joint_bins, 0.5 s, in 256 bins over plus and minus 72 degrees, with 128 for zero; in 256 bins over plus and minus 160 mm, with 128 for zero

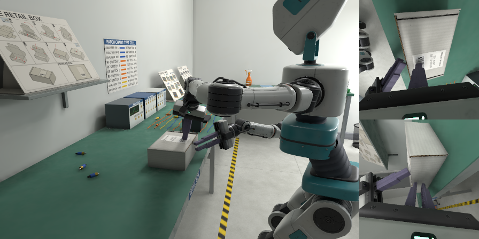R joints 25 6 -59 101 -155 29 -78, 437 228 57, 43 88 -20, -27 -9 -96, 15. L joints 100 66 -99 114 -90 65 -22, 495 241 94, 32 -26 -91, 90 37 22, 0. Torso joints 288. Base. Camera -83 1130 461, 54 -80 -26, -83 -56 -1

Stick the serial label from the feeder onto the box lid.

141 147 141 152 157 162 143 82 142 136 129 123 137 148 109 90 127 128 128 128
